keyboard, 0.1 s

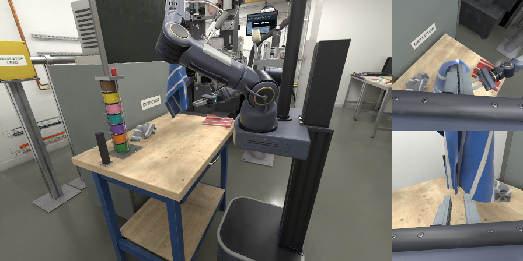R -10 254 1063, -82 14 -55, -55 0 83, 21. L -88 -93 1014, -8 67 74, 99 0 12, 2. Base. Camera 1247, -1 37 93, 100 3 0

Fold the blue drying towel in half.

L> x2
